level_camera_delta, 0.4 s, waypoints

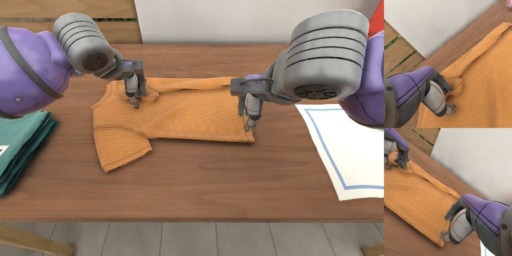R 121 290 284, 0 100 0, 0 0 100, 30, tips 15 24 124, 21 69 126, 4 69 125, -13 70 122. L -151 328 400, 0 100 0, -9 0 -100, 33, tips 15 -23 124, 21 -70 125, 4 -71 126, -13 -71 122. Base. Head 0 49. Camera 348, 0 75 66, 100 0 0

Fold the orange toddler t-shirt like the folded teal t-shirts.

Rt500500500i500500500m500500500r500499500 L500486498500500500499t500500500i500500500m500501499r500500500 B500500500
